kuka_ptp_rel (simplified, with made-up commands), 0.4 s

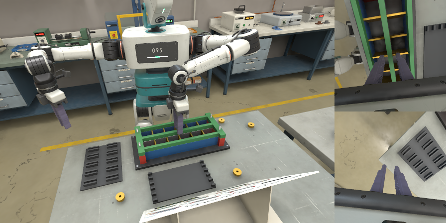R joints 107 77 -96 106 -84 98 -108, 408 -411 982, 1 0 -100, 68 73 1, 23. L joints 107 23 -109 104 103 -75 -3, 419 68 917, 0 0 -100, 98 17 0, 34. Torso joints 344. Base. Camera 1039 -2 1464, -81 3 -59, 7 100 -4

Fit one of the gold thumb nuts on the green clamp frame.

R: PTP_REL {A1 0.06, A2 -0.03, A3 0.03, A4 -0.04, A5 0.04, A6 0.09, A7 0.00}
L: PTP_REL {A1 1.58, A2 2.96, A3 0.03, A4 -3.34, A5 2.07, A6 -2.55, A7 0.95}
